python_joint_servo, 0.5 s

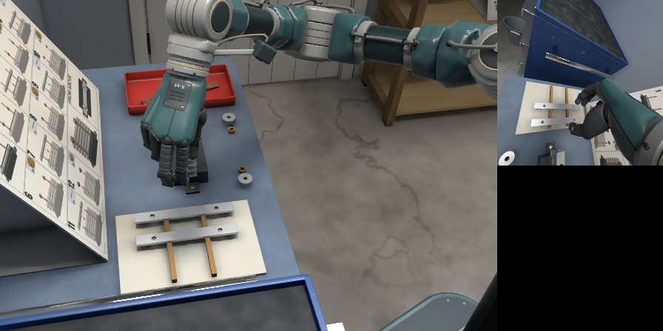R joints 46 67 -18 97 88 -85 -19, 521 -344 133, 1 0 -100, 79 62 0, 41, tips 15 17 124, 24 70 125, 6 76 125, -10 40 66, -22 39 59. Torso joints 556. Camera 825 211 782, -42 -56 -72, -82 57 5
arm.servo_j([0.797, 1.167, -0.320, 1.701, 1.543, -1.492, -0.331])
arm.gripper.move(0.041)
arm.move_thumb(0.015, 0.017, 0.124)
arm.move_index(0.024, 0.070, 0.125)
arm.move_middle(0.006, 0.076, 0.125)
arm.move_ring(-0.010, 0.040, 0.066)
arm.move_little(-0.022, 0.039, 0.059)
torso.move(0.556)

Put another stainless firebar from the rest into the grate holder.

arm.servo_j([0.832, 0.985, -0.406, 1.500, 1.628, -1.600, -0.852])
arm.gripper.move(0.027)
arm.move_thumb(0.015, 0.025, 0.124)
arm.move_index(0.024, 0.066, 0.125)
arm.move_middle(0.006, 0.067, 0.125)
arm.move_little(-0.021, 0.040, 0.058)
